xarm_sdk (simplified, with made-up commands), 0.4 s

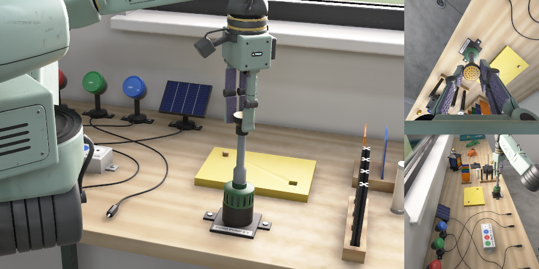R 628 83 210, 1 0 -100, 29 96 1, 33. Base. Camera 16 -612 576, 55 73 -40, 80 -60 2
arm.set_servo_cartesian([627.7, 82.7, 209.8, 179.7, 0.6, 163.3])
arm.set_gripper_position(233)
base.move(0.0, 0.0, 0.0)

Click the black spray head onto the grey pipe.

arm.set_servo_cartesian([628.2, 82.8, 202.8, 179.9, 0.0, 163.2])
arm.set_gripper_position(172)
base.move(0.2, 0.0, 0.0)
